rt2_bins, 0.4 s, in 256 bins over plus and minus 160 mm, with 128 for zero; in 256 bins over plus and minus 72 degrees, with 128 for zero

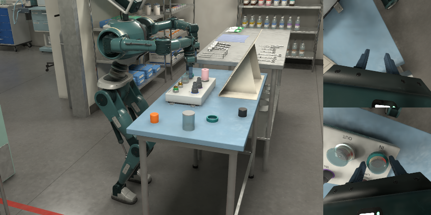R 413 76 81, 0 0 -100, -50 87 0, 67. L 360 318 115, 0 -1 -100, -71 71 -1, 43. Base. Camera 1050 -1914 728, -36 85 -38, 93 38 -3

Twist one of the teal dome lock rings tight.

0 128 128 128 128 128 128 133 128 128 128 128 128 128 155 128 128 128
